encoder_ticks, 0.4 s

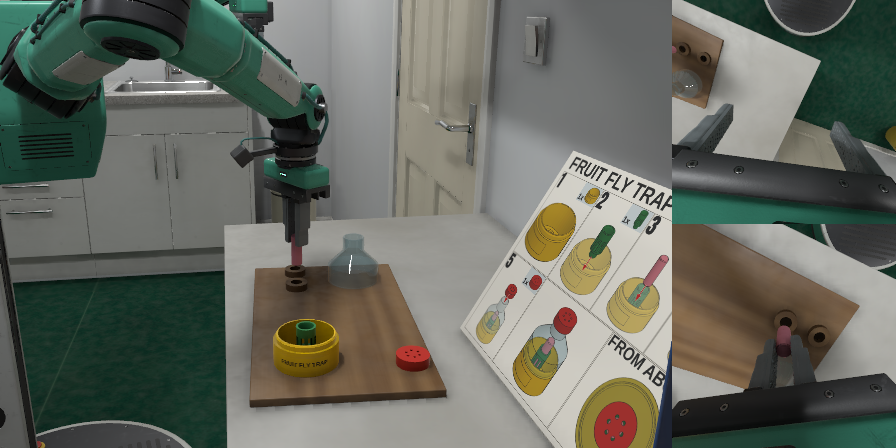R joints -37 110 20 130 91 -66 28, 411 -381 104, 0 1 -100, -35 94 1, 16. L joints 111 8 -81 102 -67 96 -83, 416 -82 349, 0 0 -100, 0 100 0, 110. Torso joints 652. Camera 108 -1362 461, 34 89 -31, 94 -35 0
1628,3296,2278,3522,3087,1303,2372,16,3313,2138,1125,3212,1287,3145,1107,110,652

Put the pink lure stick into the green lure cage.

1840,3001,2227,3491,3003,1007,2214,1,3312,2140,1124,3213,1286,3145,1106,110,653
